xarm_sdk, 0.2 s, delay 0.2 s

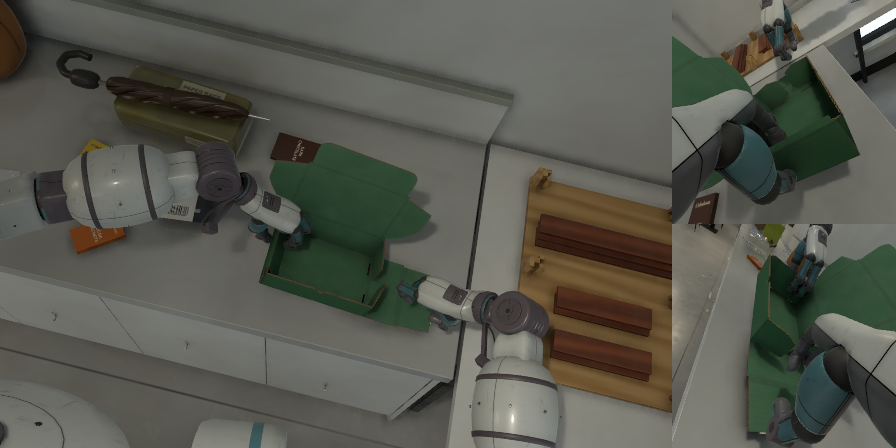R 454 -498 79, 11 15 -98, 51 84 18, 25, tips 24 26 135, 25 90 136, 9 54 90. L 567 -179 112, -1 0 -100, 0 100 0, 23, tips 21 -39 151, 30 -82 154, 5 -84 154. Base. Camera 31 -229 1342, 43 -5 -90, 7 -99 9
right.set_servo_cartesian([454.3, -498.3, 79.4, 169.4, 1.0, 148.8])
right.set_gripper_position(180)
right.move_thumb(24.1, 26.1, 134.7)
right.move_index(24.5, 90.0, 136.5)
right.move_middle(8.5, 53.5, 90.2)
left.set_servo_cartesian([567.5, -179.1, 112.2, -179.9, -0.4, 179.8])
left.set_gripper_position(168)
left.move_thumb(21.2, -39.0, 151.5)
left.move_index(30.1, -82.1, 153.9)
left.move_middle(5.4, -83.7, 153.9)
base.move(0.0, 0.0, 0.0)

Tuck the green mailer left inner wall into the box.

right.set_servo_cartesian([474.9, -517.4, 56.6, 173.7, 0.0, 154.3])
right.set_gripper_position(210)
right.move_thumb(24.5, 24.0, 134.0)
right.move_index(24.2, 91.9, 135.1)
right.move_middle(8.5, 54.3, 92.0)
left.set_servo_cartesian([560.7, -193.2, 117.6, -179.8, -0.2, 197.4])
left.set_gripper_position(88)
left.move_thumb(22.1, -41.6, 151.9)
left.move_index(30.1, -80.2, 154.0)
left.move_middle(5.9, -82.5, 154.0)
